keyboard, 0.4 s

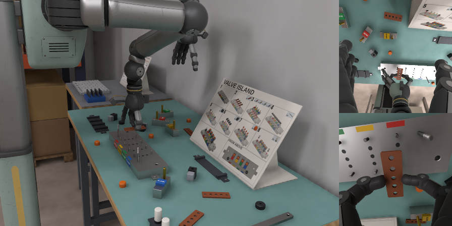R -122 455 1140, 0 100 0, -40 0 92, 22, tips 0 -23 129, 23 91 138, 0 16 131, -23 91 138. L 78 215 1276, 0 100 0, 43 0 -91, 126, tips 0 76 145, 23 -74 147, 0 -74 147, -23 -74 147. Base. Camera 534, 1 32 95, 100 -4 0

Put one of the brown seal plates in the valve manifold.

R> a12 f14 w2 q1 x15
